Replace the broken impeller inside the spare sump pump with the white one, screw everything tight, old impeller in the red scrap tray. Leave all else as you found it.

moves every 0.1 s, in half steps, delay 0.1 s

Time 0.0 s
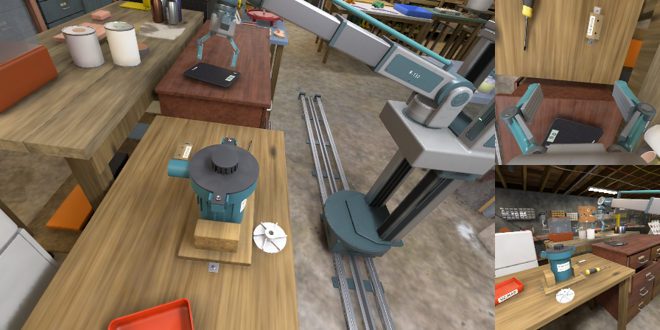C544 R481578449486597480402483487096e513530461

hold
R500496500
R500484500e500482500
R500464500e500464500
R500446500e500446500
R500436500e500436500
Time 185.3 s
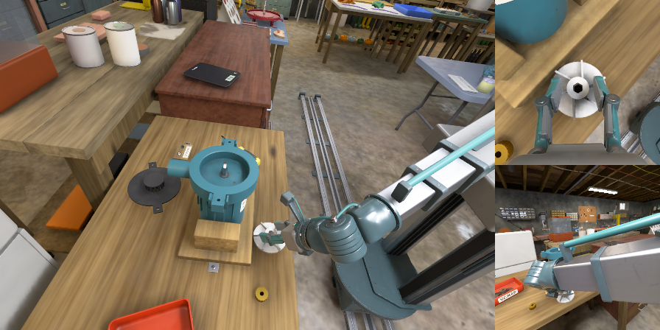C544 R531644338458577549576500565046e576594322

hold
R500500500500500500460
R500500500500500500460
R500500500500500500460
hold
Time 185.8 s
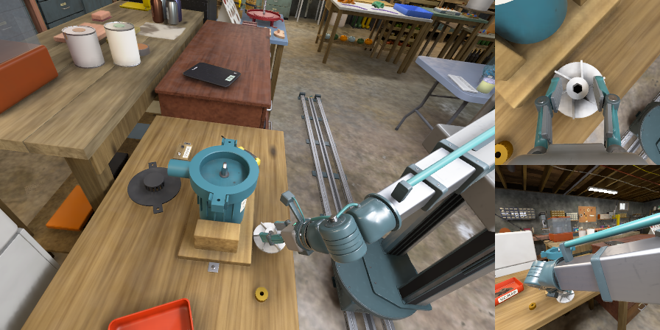C544 R531644338458577549576500565043e576594322

R500500500500500500462
hold
hold
hold
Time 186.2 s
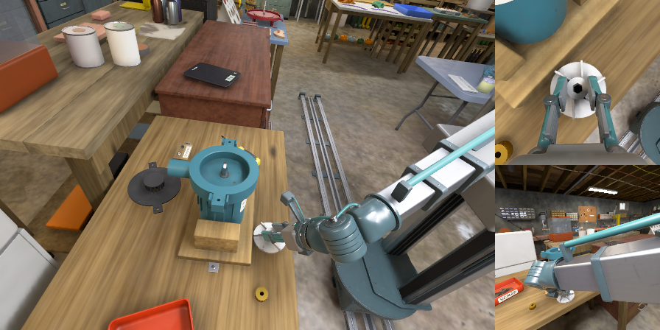C544 R531644338458577549576500565028e576594322

hold
hold
R500482500
R500460500
R501426506500498500500
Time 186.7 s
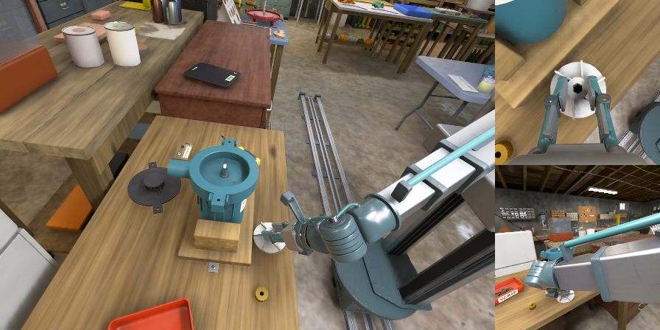C544 R531643338458577549576500565028e576592322

R504402517500496500500
R510392544500490500500
R517394573500482500500
R524402596502476501500
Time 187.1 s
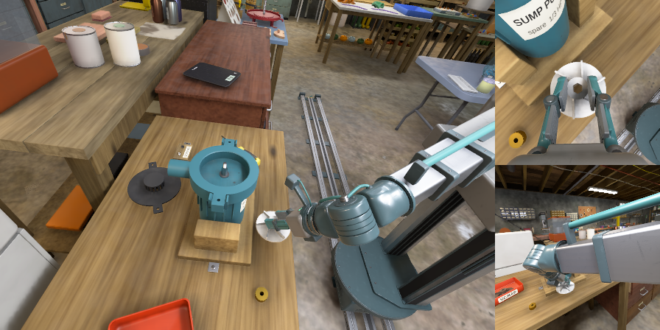C544 R532627342457577547573500568028e580578329

R526406604502474501500
R526408607502474501500
R522408607502472501500
R512402603502470501500
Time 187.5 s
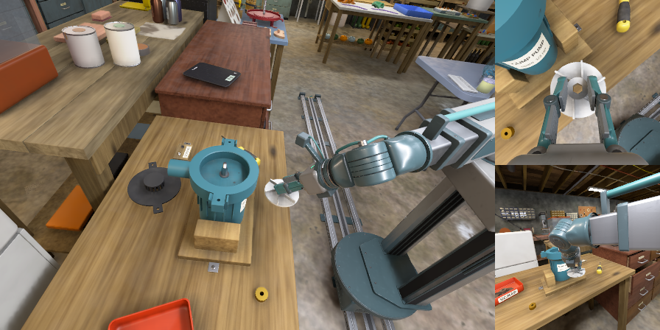C544 R536611359450577540562500578028e589564348

R499398594502466501500
R470394566500462500500
R441398533500458500500
R409412490502458501500
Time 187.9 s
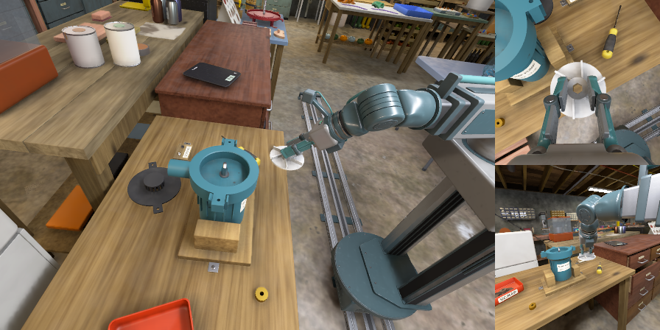C544 R535594374443577528545500589028e591550364

R393432455502462501500
R386452429502466501500
R386462418499470502500
R387468413499472502500
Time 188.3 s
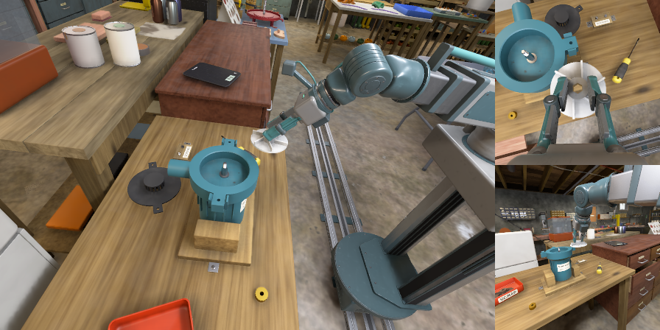C544 R517582367438577516524499597028e575542361

R392472417499474502500
R408492429500478500500
R431514444500484500500
R461532468500490500500
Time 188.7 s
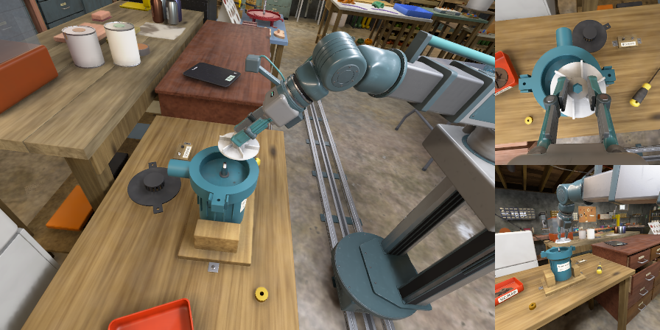C544 R500579354436577507510500600028e559539354

R483538486
R497530498
hold
R500504500
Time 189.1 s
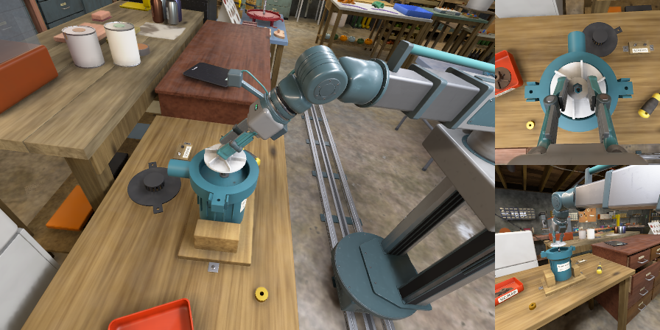C544 R496584351436577505507500600028e557543353

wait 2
R500508500
R500516500500502500500
R500522500
R500524500
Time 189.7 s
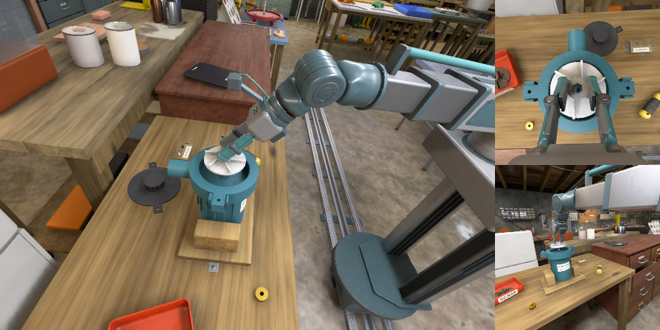C544 R496586351436577505507500600028e557546353

R500522500
R500520500
hold
hold
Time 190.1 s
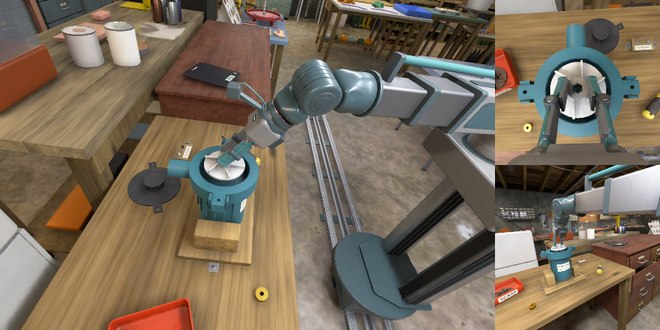C544 R496590351436577505508500600028e557549353

R500502500
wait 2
R500502500
R500508500
R500512500
